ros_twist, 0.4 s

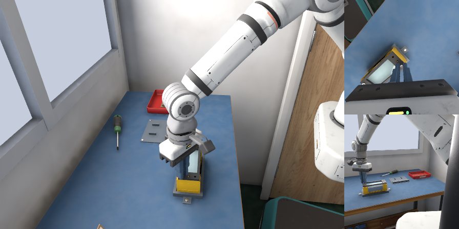R 510 417 881, 0 -1 -100, 34 94 -1, 8. Camera 318 852 1371, 38 -76 -54, -90 -43 -3

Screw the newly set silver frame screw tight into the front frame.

twist: {linear: {x: 0.001, y: 0.001, z: 0.000}, angular: {x: 0.00, y: 0.00, z: -1.09}}
gripper: {position: 0.000}
